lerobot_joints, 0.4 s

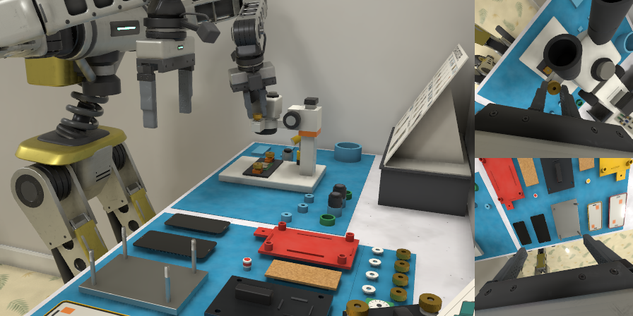R joints 94 68 -76 114 -81 105 -132, 380 -300 1037, 0 0 -100, 0 -100 0, 110. L joints 109 42 -113 123 89 -87 -162, 369 191 942, 7 23 -97, 86 48 18, 25. Torso joints 400. Base. Camera 774 -1022 1211, -34 89 -30, 93 36 1
{"right_j1.pos": 94.1, "right_j2.pos": 68.1, "right_j3.pos": -76.5, "right_j4.pos": 114.3, "right_j5.pos": -81.3, "right_j6.pos": 105.1, "right_j7.pos": -132.5, "right_grip.pos": 100, "left_j1.pos": 108.6, "left_j2.pos": 42.3, "left_j3.pos": -113.0, "left_j4.pos": 123.0, "left_j5.pos": 89.3, "left_j6.pos": -86.5, "left_j7.pos": -161.6, "left_grip.pos": 23, "t1.pos": 400.2, "forward.pos": 0.0, "left.pos": 0.0, "turn_left.pos": 0.0}

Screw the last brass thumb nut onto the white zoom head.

{"right_j1.pos": 94.1, "right_j2.pos": 68.1, "right_j3.pos": -76.5, "right_j4.pos": 114.3, "right_j5.pos": -81.3, "right_j6.pos": 105.1, "right_j7.pos": -132.4, "right_grip.pos": 100, "left_j1.pos": 108.6, "left_j2.pos": 42.3, "left_j3.pos": -113.0, "left_j4.pos": 123.0, "left_j5.pos": 89.3, "left_j6.pos": -86.5, "left_j7.pos": -161.6, "left_grip.pos": 37, "t1.pos": 400.2, "forward.pos": 0.1, "left.pos": 0.0, "turn_left.pos": 0.0}
